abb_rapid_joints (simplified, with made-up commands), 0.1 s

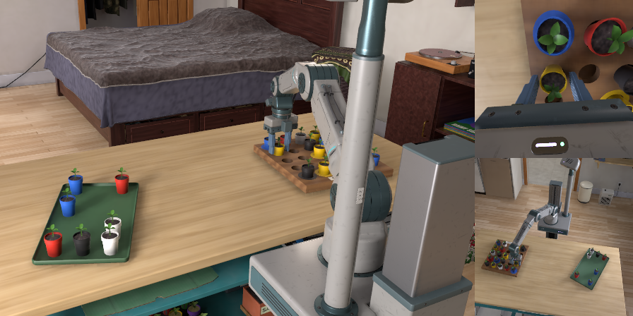R joints 17 59 0 55 0 66 -20, 709 -195 49, -1 1 -100, 5 -100 -1, 52. Torso joints 504. Base. Camera -780 771 779, 81 -44 -40, -46 -89 3
MoveAbsJ [17.0,58.5,0.3,55.4,0.0,66.5,-19.5], v10, fine, tool0;
g_MoveTo 52.2;
Set_torso [503.6];
Set_base [0.0,0.0,0.0];

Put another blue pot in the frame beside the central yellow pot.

MoveAbsJ [17.0,57.9,0.3,55.1,0.0,67.4,-19.6], v30, fine, tool0;
